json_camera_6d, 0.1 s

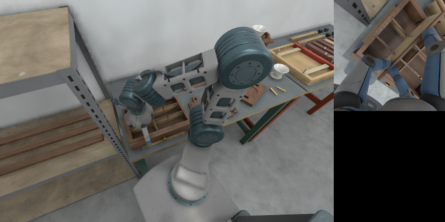R -115 56 677, -7 41 91, 93 -31 21, 0, tips 0 -9 156, 98 0 155, 0 9 157, -98 0 156. Base. Head -30 54. Camera 1548, 0 -59 -81
{"arm": {"position": [-0.115, 0.056, 0.677], "rotation": [-0.371, -0.855, 0.363, 0.926, -0.313, 0.210], "gripper": 0.000, "thumb": [0.000, -0.009, 0.156], "index": [0.098, 0.000, 0.155], "middle": [0.000, 0.009, 0.157], "ring": [-0.098, 0.000, 0.156]}, "base": [0.000, 0.000, 0.000], "head": [-0.526, 0.944]}

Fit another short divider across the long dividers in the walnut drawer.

{"arm": {"position": [-0.114, 0.062, 0.685], "rotation": [-0.370, -0.855, 0.363, 0.927, -0.313, 0.209], "gripper": 0.000, "thumb": [0.000, 0.018, 0.136], "index": [0.098, 0.000, 0.155], "middle": [0.000, -0.032, 0.120], "ring": [-0.098, 0.000, 0.156]}, "base": [0.000, 0.000, 0.000], "head": [-0.526, 0.943]}
